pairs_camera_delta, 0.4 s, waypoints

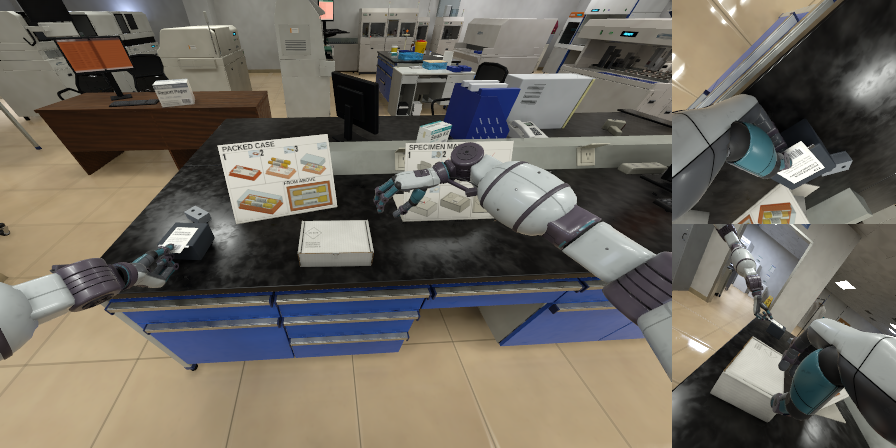R 171 -46 738, -43 67 61, -90 -30 -31, 40, tips 21 28 153, 30 88 155, 6 88 155. L -519 82 722, 5 -60 80, 0 -80 -60, 0, tips 22 -53 153, 25 -69 155, 8 -54 88. Base. Camera 624, 0 -74 -67

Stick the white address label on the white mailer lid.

R: grip=+1 thumb thumb_x=+1 thumb_y=+0 thumb_z=+0 index index_x=+0 index_y=+0 index_z=+0 middle middle_x=+0 middle_y=-1 middle_z=+0 | L: position x=+0 y=-1 z=-2 thumb thumb_x=+1 thumb_y=-11 thumb_z=-4 index index_x=+2 index_y=+13 index_z=-4 middle middle_x=+1 middle_y=+0 middle_z=-7 | base forward=+0 left=+0 turn_left=+0.0
